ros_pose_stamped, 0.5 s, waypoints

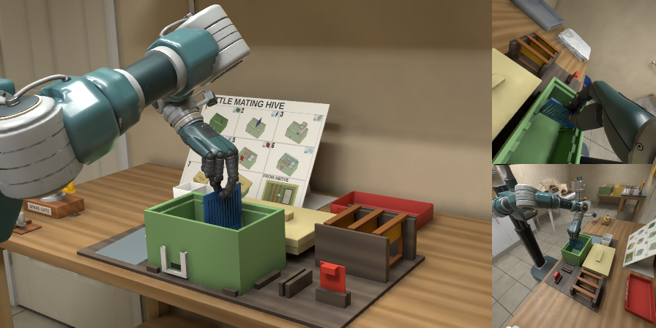R 570 -35 179, -2 -6 -100, -2 -100 6, 0, tips 16 39 124, 24 53 126, 6 53 125, -10 43 56, -22 42 51. Base. Camera -386 -819 553, 77 58 -25, 59 -80 -4
pose: {position: {x: 0.5699, y: -0.0345, z: 0.1785}, orientation: {x: 0.999, y: -0.011, z: -0.010, w: 0.029}}
gripper: {position: 0.0000}
thumb: {thumb_x: 0.0156, thumb_y: 0.0388, thumb_z: 0.1240}
index: {index_x: 0.0239, index_y: 0.0531, index_z: 0.1257}
middle: {middle_x: 0.0064, middle_y: 0.0534, middle_z: 0.1247}
ring: {ring_x: -0.0100, ring_y: 0.0428, ring_z: 0.0558}
little: {little_x: -0.0219, little_y: 0.0420, little_z: 0.0507}
base: {forward: 0.0000, left: 0.0000, turn_left: 0.000}

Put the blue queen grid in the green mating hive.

pose: {position: {x: 0.5690, y: -0.0336, z: 0.1208}, orientation: {x: 0.999, y: -0.010, z: -0.010, w: 0.029}}
gripper: {position: 0.0004}
thumb: {thumb_x: 0.0171, thumb_y: 0.0498, thumb_z: 0.1201}
index: {index_x: 0.0219, index_y: 0.0474, index_z: 0.1229}
middle: {middle_x: 0.0058, middle_y: 0.0475, middle_z: 0.1215}
ring: {ring_x: -0.0104, ring_y: 0.0422, ring_z: 0.0560}
little: {little_x: -0.0214, little_y: 0.0416, little_z: 0.0509}
